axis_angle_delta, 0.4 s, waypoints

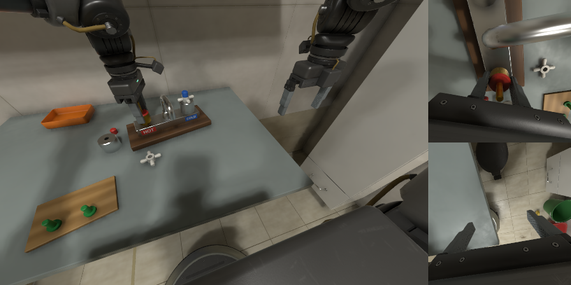R 399 -376 118, 0 0 -100, 0 -100 0, 110. L 559 74 80, 0 -1 -100, -98 19 0, 41. Base. Head -18 45. Camera 127 -25 342, 67 -22 -71, -31 -95 0

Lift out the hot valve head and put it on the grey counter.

right position: 0.0 0.0 0.0
left position: 0.1 0.1 0.3; rotation: 0.00 0.00 1.00 54.0; gripper: 2.7
base: 0.0 0.0 0.0
